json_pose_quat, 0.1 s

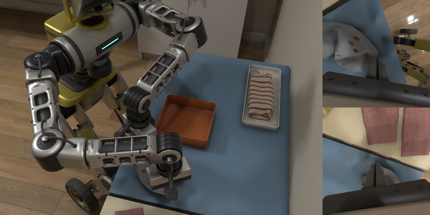R 527 -209 57, 0 0 -100, -53 -85 0, 2. L 360 -140 58, 0 0 -100, -98 21 0, 2. Base. Camera 839 -606 939, -44 52 -73, 77 64 -1
{"right": {"position": [0.527, -0.209, 0.057], "rotation": [0.001, -0.961, 0.276, 0.000], "gripper": 0.002}, "left": {"position": [0.360, -0.140, 0.058], "rotation": [0.001, -0.630, 0.776, -0.002], "gripper": 0.002}, "base": [0.000, 0.000, 0.000]}

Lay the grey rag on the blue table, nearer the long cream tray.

{"right": {"position": [0.518, -0.213, 0.108], "rotation": [0.001, -0.919, 0.395, 0.000], "gripper": 0.001}, "left": {"position": [0.363, -0.123, 0.109], "rotation": [0.000, -0.596, 0.803, 0.002]}}
